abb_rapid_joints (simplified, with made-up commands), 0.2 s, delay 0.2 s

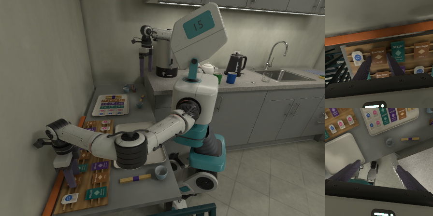R joints 152 29 -123 88 -39 97 -134, 404 -175 331, 0 0 -100, 0 -100 0, 128. L joints 114 73 -120 85 -82 83 -140, 452 500 40, 1 -1 -100, 51 -86 1, 53. Torso joints 231. Base. Camera -18 832 650, 25 -84 -48, -95 -31 5
T_ROB_R: MoveAbsJ [152.1,29.5,-123.3,88.4,-39.4,97.3,-134.0], v10, fine, tool0;
T_ROB_R: g_MoveTo 128.0;
T_ROB_L: MoveAbsJ [113.8,72.7,-120.0,84.7,-82.2,83.2,-139.8], v10, fine, tool0;
T_ROB_L: g_MoveTo 53.3;
Set_torso [230.7];
Set_base [0.0,0.0,0.0];

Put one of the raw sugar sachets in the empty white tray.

T_ROB_L: MoveAbsJ [114.8,72.9,-119.3,84.9,-82.1,84.9,-139.7], v20, fine, tool0;
T_ROB_L: g_MoveTo 50.5;
Set_base [-0.2,0.0,0.0];
